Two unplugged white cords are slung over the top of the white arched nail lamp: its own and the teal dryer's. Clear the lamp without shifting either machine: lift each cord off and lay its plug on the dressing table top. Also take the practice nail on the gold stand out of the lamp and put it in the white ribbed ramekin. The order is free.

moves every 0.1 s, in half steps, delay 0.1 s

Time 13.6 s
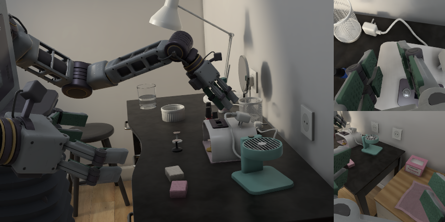C516 R469563427571532562557524422112e360607432 L533602615561579508537480409036e413583658

L400506461518522488500
L410518458519522487500
L419536455522524486500
L444538462517520490500
L474524479509510494500
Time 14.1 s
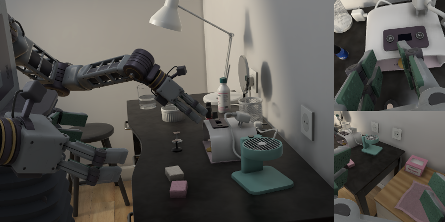C516 R469563427571532562557524422112e360607432 L512608605571570507517493402036e396583666

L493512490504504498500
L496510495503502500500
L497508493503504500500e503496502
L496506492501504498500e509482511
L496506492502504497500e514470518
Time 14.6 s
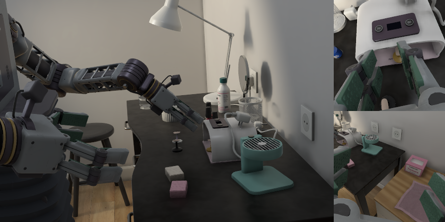C516 R469563427571532562557524422112e360607432 L511611602573568507514495401036e396582667

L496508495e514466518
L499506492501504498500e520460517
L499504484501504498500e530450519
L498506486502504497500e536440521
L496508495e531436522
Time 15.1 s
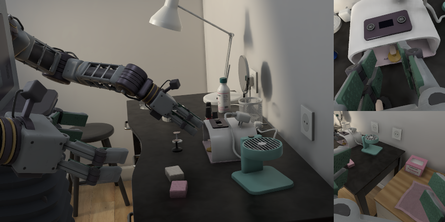C516 R469563427571532562557524422112e360607432 L510614599574566506511497401036e402571672

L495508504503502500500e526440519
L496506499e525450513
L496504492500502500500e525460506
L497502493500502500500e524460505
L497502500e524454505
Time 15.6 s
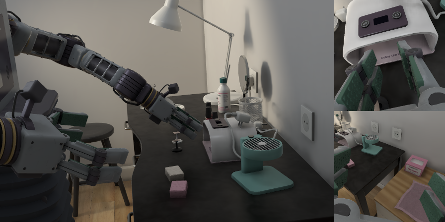C516 R469563427571532562557524422112e360607432 L510616599575566506510498400036e409558675

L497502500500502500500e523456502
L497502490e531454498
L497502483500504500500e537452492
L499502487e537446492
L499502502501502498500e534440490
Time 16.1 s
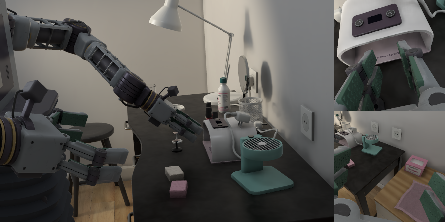C516 R469563427571532562557524422112e360607432 L510618597575566505508499400036e416545674

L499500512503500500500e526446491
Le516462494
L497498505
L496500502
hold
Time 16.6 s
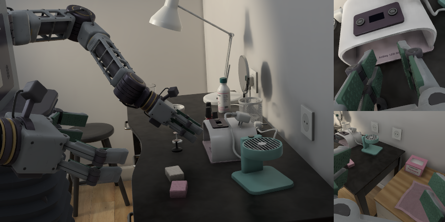C516 R469563427571532562557524422112e360607432 L510618599575565506508500400036e419537674

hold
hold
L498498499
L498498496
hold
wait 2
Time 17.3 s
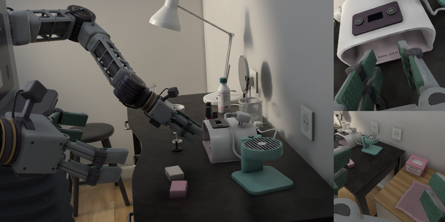C516 R469563427571532562557524422112e360607432 L510618598575566506508500400036e420538673

L493496493501504498514e515472493
Re500500500 L487496491503510500500e526442484
Re501502498 L487492491504512501500e521444488
L484494491506512502500
L482496487505512503500e489516509
Re504500498 L482496487505514503500e468548521
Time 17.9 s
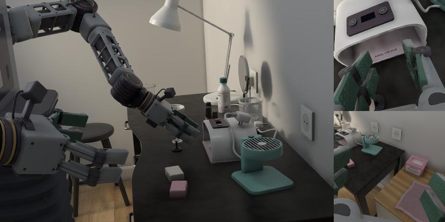C516 R469563427571532562557524422112e360607432 L507618596575566501499504400050e422530672

L483496490503512502500e458562524
L486496492503512500500e461562516
L487496493503510500500e462562512
L488496496504510501500e459558513
L486494495503510500500e465546507
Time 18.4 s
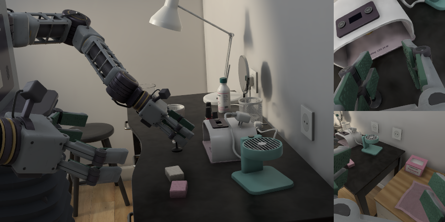C516 R469563427571532562557524422112e361607432 L503617593574567496488507401050e411546677

L487498493504510498500e469544505
L487496493504510498500e470540503
L481496492506514499500e475524504
L476494485507520500500
L476496483507518500500
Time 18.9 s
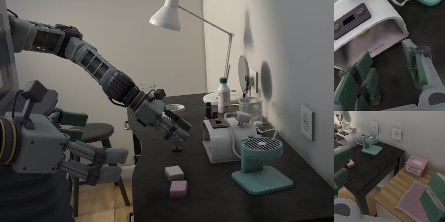C516 R469563427571532562557524422112e361607432 L500617591573567490477511403050e404553678

L484496488504512501500
L490498493502508501500
hold
L497496500
hold
